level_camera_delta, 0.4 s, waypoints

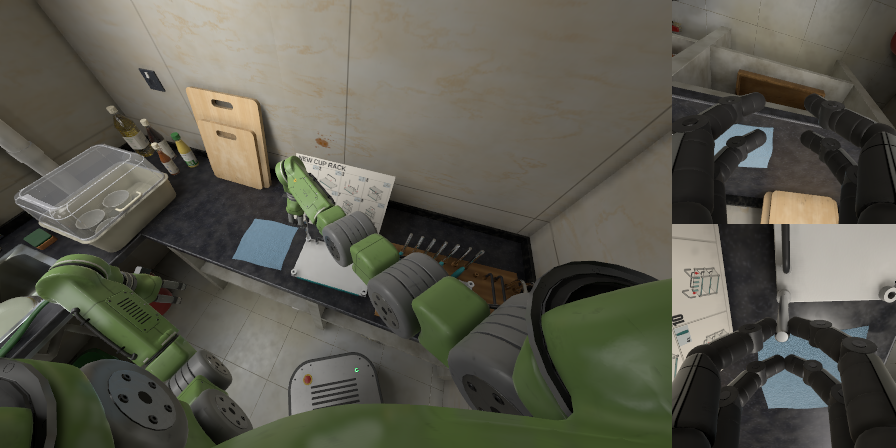R -132 705 514, -1 100 0, -29 0 -96, 7, tips 18 -12 147, 18 11 147, -18 6 145, -18 -6 145. L -486 654 217, 3 97 22, -99 0 11, 32, tips 18 24 146, 18 -24 147, -18 -24 147, -18 24 147. Base. Camera 858, 0 81 58, 100 0 0

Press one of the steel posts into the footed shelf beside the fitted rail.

R500500500500500500509t500495500i500505500m500506500r500494500 L500500500500500500499t500500500i500500500m500500500r500500500 B500500500
